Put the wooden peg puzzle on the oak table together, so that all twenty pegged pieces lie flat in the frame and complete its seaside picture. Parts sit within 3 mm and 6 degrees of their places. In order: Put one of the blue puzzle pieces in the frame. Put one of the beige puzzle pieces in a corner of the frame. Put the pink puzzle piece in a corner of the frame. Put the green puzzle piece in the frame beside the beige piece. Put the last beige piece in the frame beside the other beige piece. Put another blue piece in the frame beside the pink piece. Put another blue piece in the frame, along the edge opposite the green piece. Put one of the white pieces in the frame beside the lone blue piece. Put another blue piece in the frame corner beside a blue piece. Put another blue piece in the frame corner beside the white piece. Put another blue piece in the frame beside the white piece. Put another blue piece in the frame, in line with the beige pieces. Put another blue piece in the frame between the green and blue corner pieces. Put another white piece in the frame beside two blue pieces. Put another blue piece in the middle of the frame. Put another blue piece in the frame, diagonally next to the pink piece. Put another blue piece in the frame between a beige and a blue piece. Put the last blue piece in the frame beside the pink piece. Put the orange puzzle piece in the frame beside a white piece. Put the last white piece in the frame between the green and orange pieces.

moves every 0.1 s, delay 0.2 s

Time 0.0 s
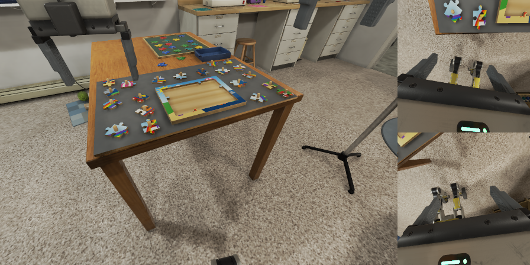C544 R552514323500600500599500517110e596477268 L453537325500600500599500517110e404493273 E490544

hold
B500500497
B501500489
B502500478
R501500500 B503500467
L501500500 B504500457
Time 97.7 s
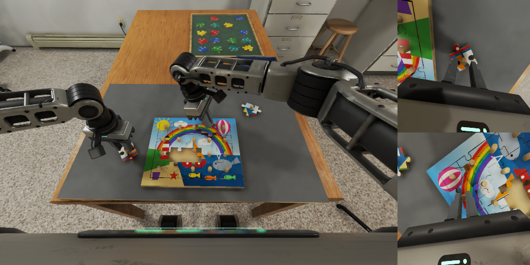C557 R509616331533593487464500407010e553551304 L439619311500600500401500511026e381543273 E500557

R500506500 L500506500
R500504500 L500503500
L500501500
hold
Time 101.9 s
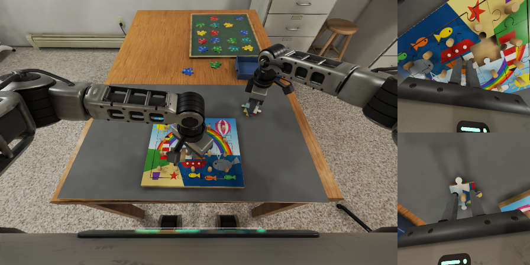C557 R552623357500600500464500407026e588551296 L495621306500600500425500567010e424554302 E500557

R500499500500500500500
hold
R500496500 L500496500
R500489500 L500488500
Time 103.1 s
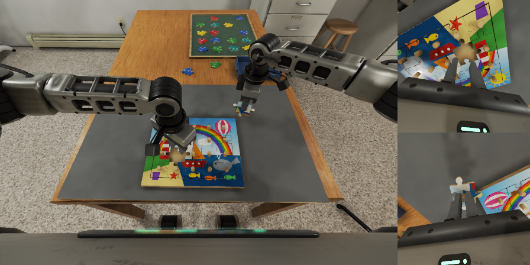C557 R539613347500600500471500404010e589548296 L481612307500600500420500560026e410548298 E500557

R450500463499492500500 L449491504500491500540
R449500463500491500500 L449490504500490500540
R449500463500491500500 L449490504500490500526
R449500463500491501500 L449490505500491501500
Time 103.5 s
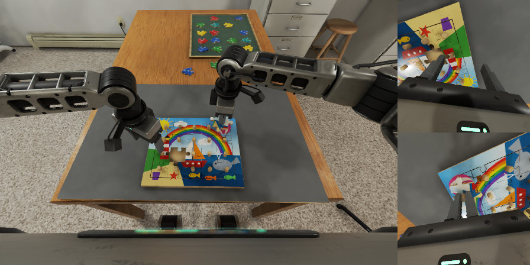C557 R516612331500600500484500401010e581550299 L459608309500600500412500548084e391542286 E500557

R450501464500491501500 L450490504499491501500
R453501466500492500500 L452491504499491500500
R462501472500494500500 L461493503500493500500
R474502481499495500500 L474495502500496500500
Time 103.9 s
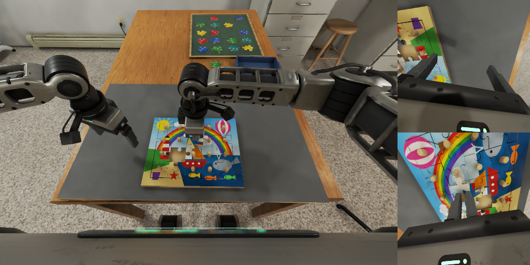C557 R494612315500600500498500400010e565553303 L437603311500600500406500535110e378537271 E500557

R487504490 L486497502500498501500
R495505496500499501500
hold
R500501501
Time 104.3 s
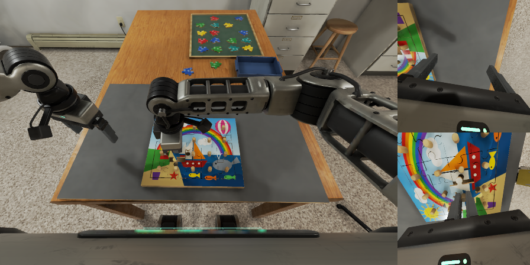C557 R482613306501600500505500400010e554555303 L424601312500600500404500528110e374534262 E500557

hold
hold
hold
R501505500
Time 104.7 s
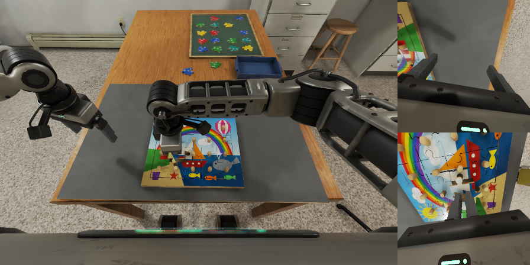C557 R482614306500600500505500400010e554555303 L424601312500600500404500528110e374534262 E500557

R501510500
R501513500
R500512500
R500510500
R500508500
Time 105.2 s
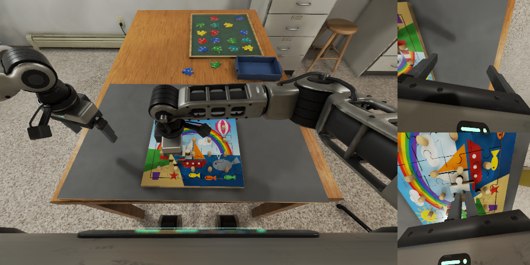C557 R482617306500600500505500400010e554557302 L424601312500600500404500528110e374534262 E500557

R500506500
R500504500
hold
hold
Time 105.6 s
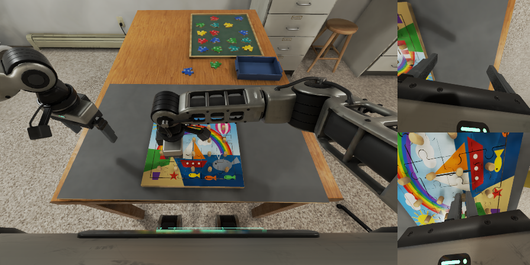C557 R482621306500600500505500400010e554558301 L424601312500600500404500528110e374534262 E500557

hold
R500500499500499500516
hold
R500500500500500500500
hold
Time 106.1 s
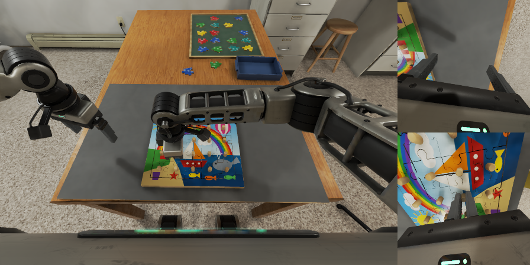C557 R482621306500600500506500400024e554559301 L424601312500600500404500528110e374534262 E500557

R500499500
R500492500
R501484500
R507482501
R516485501
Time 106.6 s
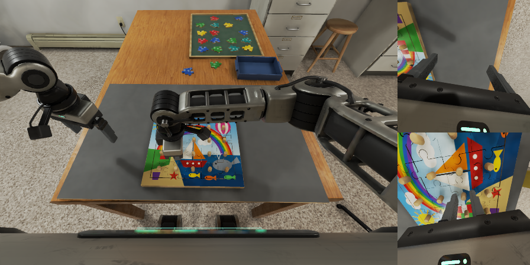C557 R482619306500600500505500400026e554558301 L424601312500600500404500528110e374534262 E500557

R531488502
R545491503500500500540
R553492504500500500540
R556492503500500499540
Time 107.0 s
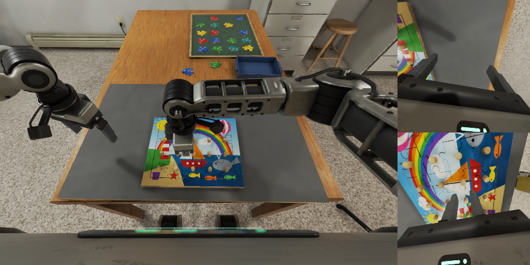C557 R492613307499600500506500400026e562555302 L424601312500600500404500528110e374534262 E500557

R558491503499500499540
R558491503499500500540
R558492504500500500540
R557492503500500499540
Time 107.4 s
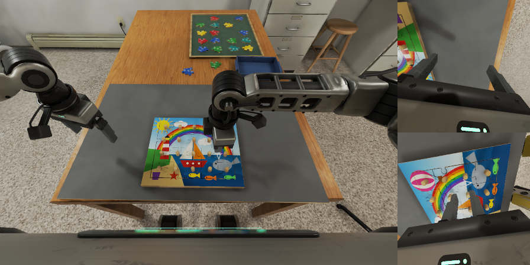C557 R517609308500600500506500400032e585550297 L424601312500600500404500528110e374534262 E500557

R557492504500501499540
R558491504500501499523
R558491503
R557492503
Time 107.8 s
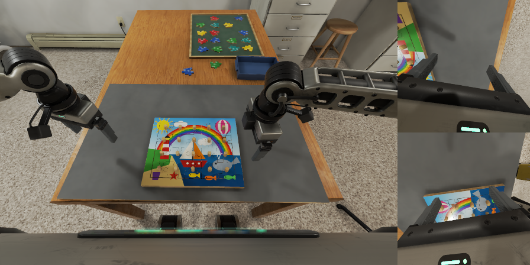C557 R541606309500600500505500400110e606544284 L424601312500600500404500528110e374534262 E500557

R555492503
R550492504
R537495503
R523497502
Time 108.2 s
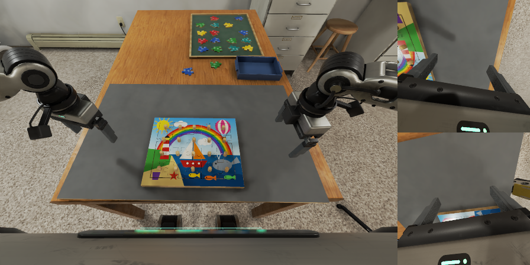C557 R566602310500600500505500400110e620537267 L424601312500600500404500528110e374534262 E500557

R510499501
R503500500
hold
hold
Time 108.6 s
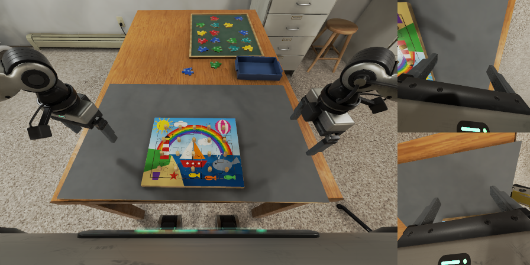C557 R574601311500600500505500400110e624535259 L424601312500600500404500528110e374534262 E500557

hold
hold
hold
hold
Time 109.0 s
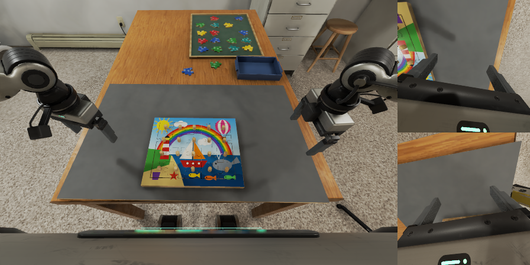C557 R574601311500600500505500400110e624535259 L424601312500600500404500528110e374534262 E500557

hold
hold
hold
hold
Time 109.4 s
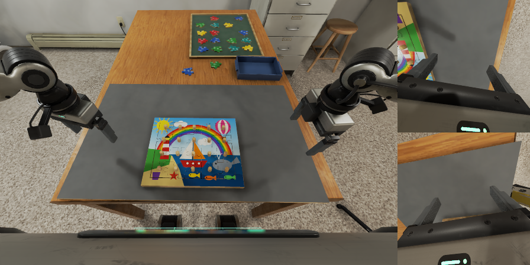C557 R574601311500600500505500400110e624535259 L424601312500600500404500528110e374534262 E500557

done
